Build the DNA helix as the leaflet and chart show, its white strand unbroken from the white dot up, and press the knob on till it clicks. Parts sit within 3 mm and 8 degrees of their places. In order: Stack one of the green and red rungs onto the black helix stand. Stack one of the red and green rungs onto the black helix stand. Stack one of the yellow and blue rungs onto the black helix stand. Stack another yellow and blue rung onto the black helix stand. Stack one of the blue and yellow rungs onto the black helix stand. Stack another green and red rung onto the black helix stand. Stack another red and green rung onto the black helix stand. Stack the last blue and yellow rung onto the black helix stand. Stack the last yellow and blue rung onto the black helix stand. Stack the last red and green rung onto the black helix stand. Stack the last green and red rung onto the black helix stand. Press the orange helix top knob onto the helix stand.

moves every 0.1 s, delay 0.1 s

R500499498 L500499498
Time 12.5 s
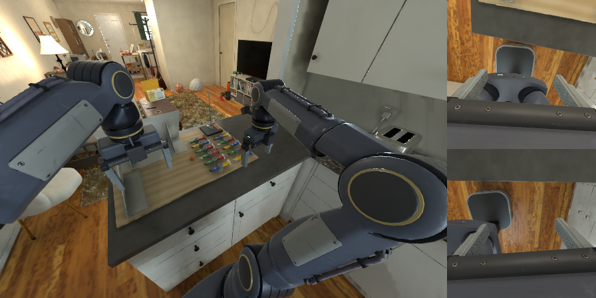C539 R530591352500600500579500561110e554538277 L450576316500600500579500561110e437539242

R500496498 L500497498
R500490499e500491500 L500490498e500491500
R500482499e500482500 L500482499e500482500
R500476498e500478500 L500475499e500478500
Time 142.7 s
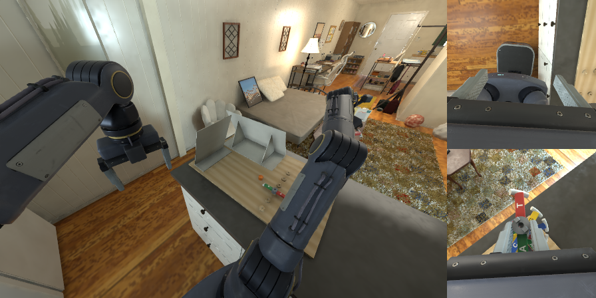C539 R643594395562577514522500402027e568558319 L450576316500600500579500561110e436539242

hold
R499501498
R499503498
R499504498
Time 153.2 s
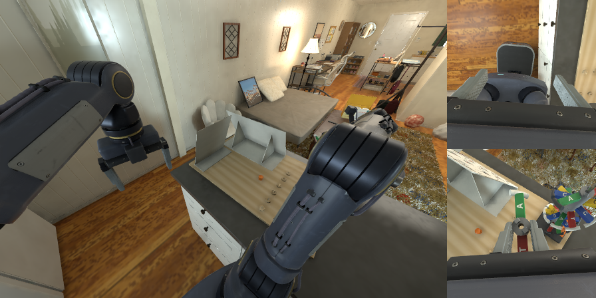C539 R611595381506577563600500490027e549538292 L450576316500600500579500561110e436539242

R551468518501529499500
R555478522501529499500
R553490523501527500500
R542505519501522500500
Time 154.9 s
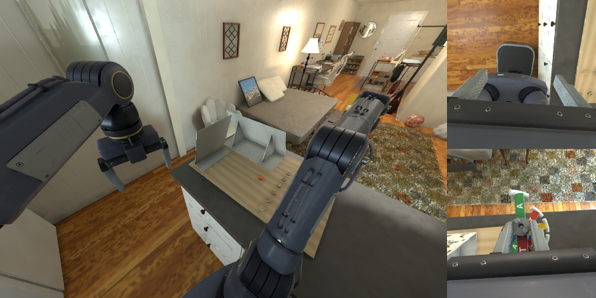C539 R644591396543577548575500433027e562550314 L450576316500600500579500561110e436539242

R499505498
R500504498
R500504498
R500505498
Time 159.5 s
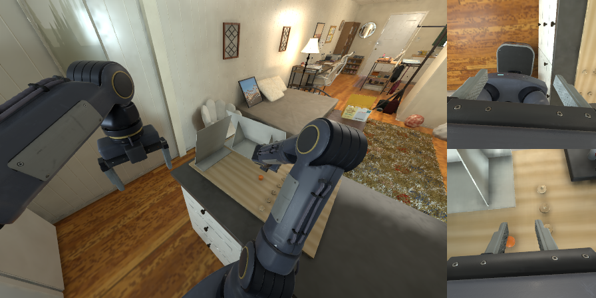C539 R563646393544577547574500433044e552544309 L450576316500600500579500561110e436539242

R475526500e500515527
R483519499
R492510498
R496503499
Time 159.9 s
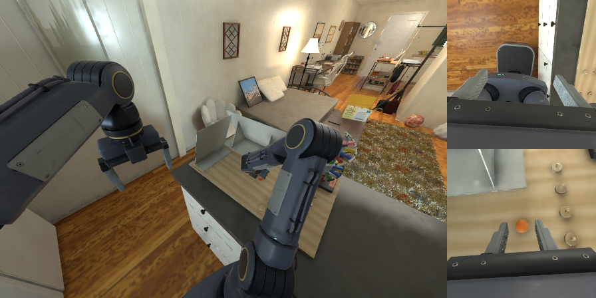C539 R553656393544576547574500432044e552551321 L450576316500600500579500561110e436539242

hold
R500499499
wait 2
R505511502
R509523506500501501500
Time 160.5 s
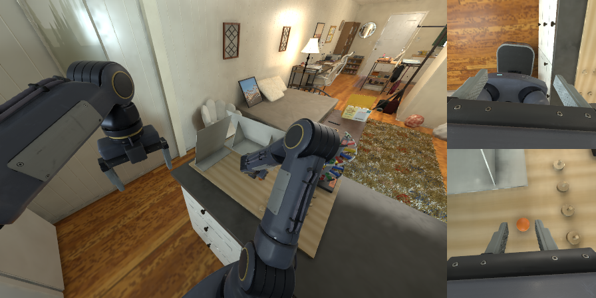C539 R553657393544576547574500432044e552551322 L450576316500600500579500561110e436539242

R508524506
R504517503
R501511499
R500506498501499500460
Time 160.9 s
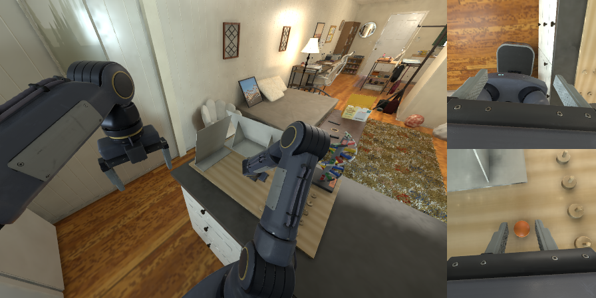C539 R556666396543577547573500432044e552557329 L450576316500600500579500561110e436539242

R500502498500500500460
R499500499500500500460
R499499499
hold
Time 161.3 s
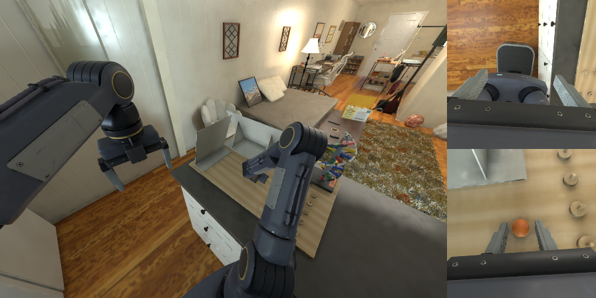C539 R556668396543577547573500432044e552558330 L450576316500600500579500561110e436539242

R500499498500500500469
hold
R500499499
R500498499
R500493499
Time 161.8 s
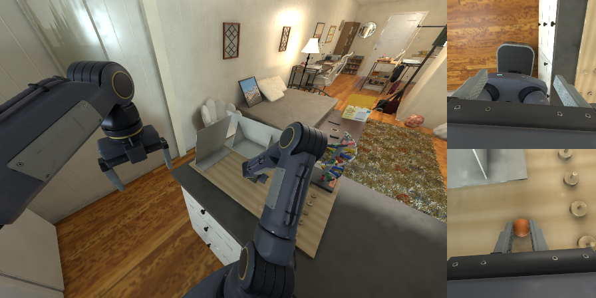C539 R556668396543577547573500432026e552558330 L450576316500600500579500561110e436539242

R500486499
R500474499
R502464499
R513454499
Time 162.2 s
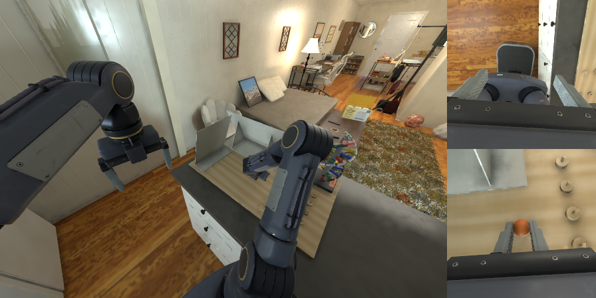C539 R556660396543577547573501432026e552555326 L450576316500600500579500561110e436539242

R526450499
R536447500
R540449500
R542451500
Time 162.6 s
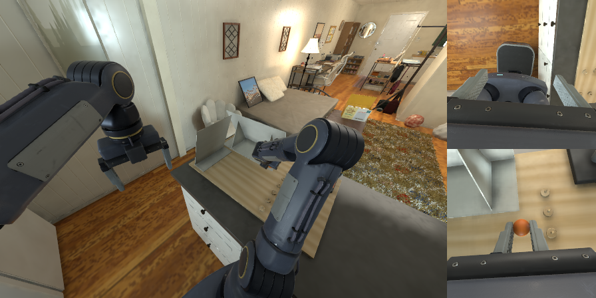C539 R567640396543577547573501432026e553545311 L450576316500600500579500561110e436539242

R543452500500501499500
R543455500
R545456499
R547458498
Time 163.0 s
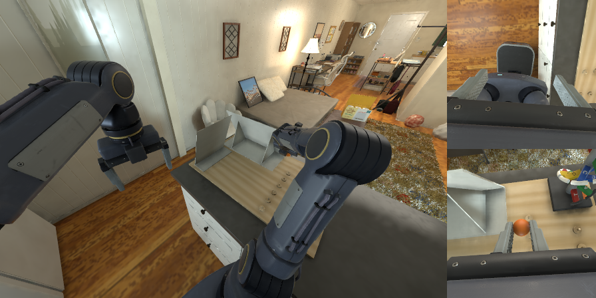C539 R586620397544577547573500431026e552541300 L450576316500600500579500561110e436539242

R548459498
R550460498500501500500
R551462498
R552465497
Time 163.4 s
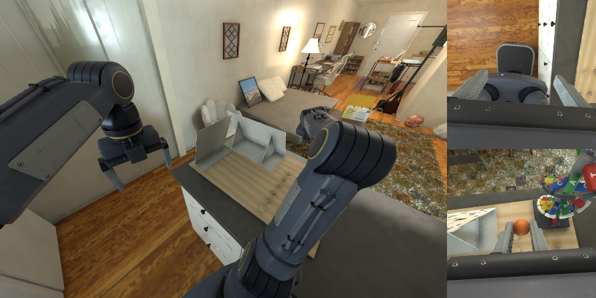C539 R607602397544577546572501431026e552540298 L450576316500600500579500561110e436539242

R554467496
R556471496500501499500
R554476496e523517518
R547483495
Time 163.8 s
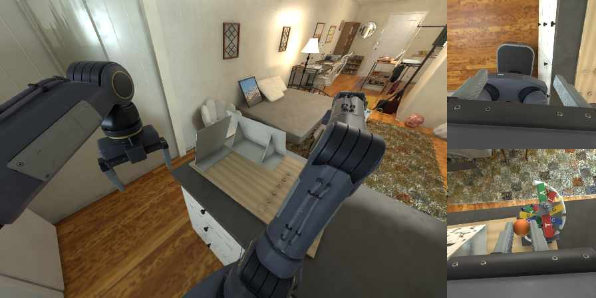C539 R631590397544577546572500430026e557544305 L450576316500600500579500561110e436539242

R537490494
R520498496
R507504498
hold
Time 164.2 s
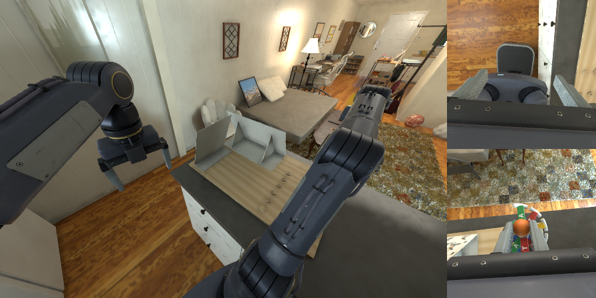C539 R643587395544577546572500430026e565551310 L450576316500600500579500561110e436539242

R500501498
hold
hold
R499499499
R499500499
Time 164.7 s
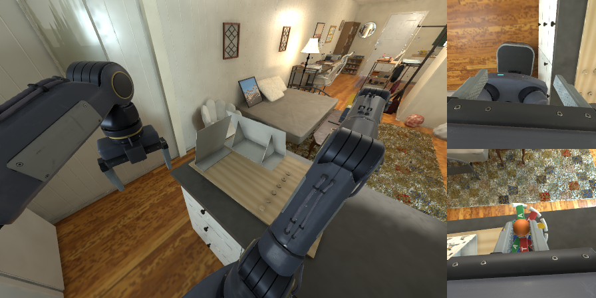C539 R644588395545577546572500430026e565551310 L450576316500600500579500561110e436539242

R499502499
R500503499
R500503499
R499504499
